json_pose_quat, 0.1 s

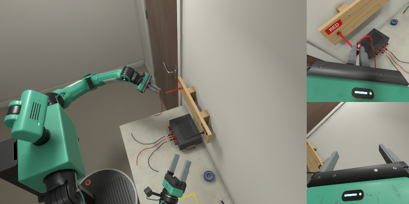R 557 -328 574, 66 63 42, 8 -61 79, 110. L 655 203 346, 67 -50 -55, -73 -59 -35, 9. Base. Camera 415 -620 1409, 14 57 -81, 93 -36 -10
{"right": {"position": [0.557, -0.328, 0.574], "rotation": [0.121, 0.333, 0.424, 0.834], "gripper": 0.110}, "left": {"position": [0.655, 0.203, 0.346], "rotation": [0.049, 0.759, -0.449, 0.469], "gripper": 0.009}, "base": [0.000, 0.000, 0.000]}

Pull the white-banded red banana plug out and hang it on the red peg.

{"right": {"position": [0.559, -0.320, 0.555], "rotation": [0.124, 0.320, 0.446, 0.826]}, "left": {"position": [0.657, 0.208, 0.355], "rotation": [0.053, 0.775, -0.427, 0.462], "gripper": 0.000}}
